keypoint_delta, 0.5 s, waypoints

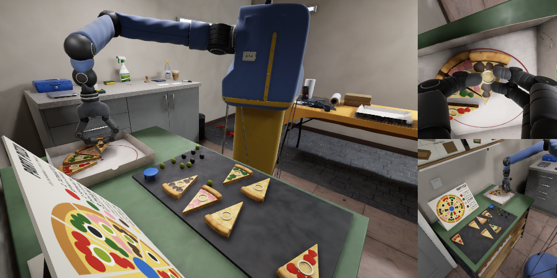R -444 354 741, 2 100 0, 90 -2 44, 17, tips 0 -21 158, 15 19 160, -15 18 160. Base. Camera 394, 1 41 91, 100 -2 0

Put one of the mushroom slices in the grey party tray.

R500524501514501506487501494t500503498i500496499m500497499 B500500500
